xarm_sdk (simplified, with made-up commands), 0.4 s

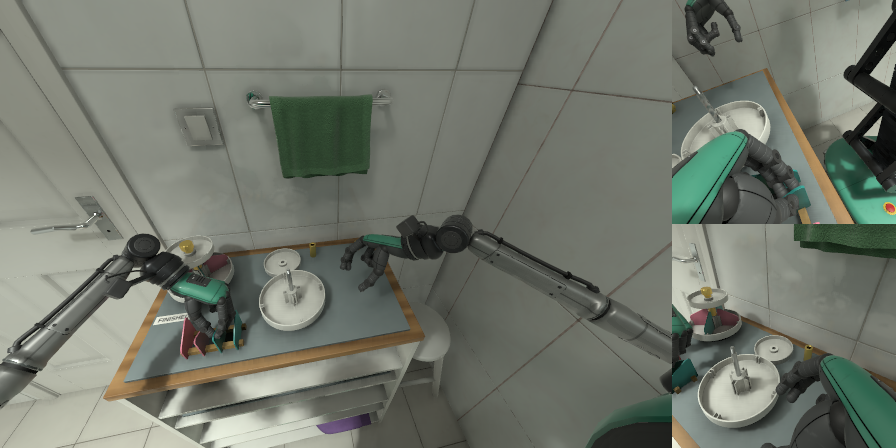R 434 -119 164, -17 55 -82, 95 31 1, 51, tips 15 14 124, 24 80 126, 6 80 126, -10 40 66, -21 39 59. L 408 194 72, -37 0 -93, -1 100 0, 0, tips 15 -38 124, 23 -53 125, 7 -53 125, -10 -40 62, -21 -39 56. Base. Camera 114 -16 554, 79 -15 -60, -17 -98 1
right.set_servo_cartesian([434.0, -119.2, 164.5, 179.2, -35.0, 108.7])
right.set_gripper_position(452)
right.move_thumb(15.0, 13.7, 124.3)
right.move_index(24.0, 79.8, 125.8)
right.move_middle(6.1, 79.7, 125.6)
right.move_ring(-10.0, 40.0, 65.9)
right.move_little(-21.5, 38.7, 59.4)
left.set_servo_cartesian([407.6, 194.0, 72.0, 179.8, -21.6, -179.2])
left.set_gripper_position(0)
left.move_thumb(15.4, -38.4, 123.9)
left.move_index(23.2, -53.2, 124.7)
left.move_middle(6.6, -52.6, 125.3)
left.move_ring(-9.9, -39.9, 61.8)
left.move_little(-20.8, -39.4, 55.9)
base.move(0.0, 0.0, 0.0)

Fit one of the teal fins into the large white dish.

right.move_thumb(15.0, 13.8, 124.3)
right.move_index(24.0, 79.0, 125.8)
right.move_middle(6.6, 79.3, 125.6)
right.move_ring(-10.1, 39.6, 65.7)
right.move_little(-21.2, 38.7, 59.4)
left.set_servo_cartesian([407.7, 193.8, 108.8, 179.8, -21.6, -179.2])
left.move_thumb(15.4, -45.4, 121.9)
left.move_index(22.8, -51.1, 123.8)
left.move_middle(6.2, -48.5, 124.0)
left.move_ring(-9.9, -39.9, 58.8)
left.move_little(-21.3, -40.5, 52.7)
base.move(0.0, -0.1, 0.0)
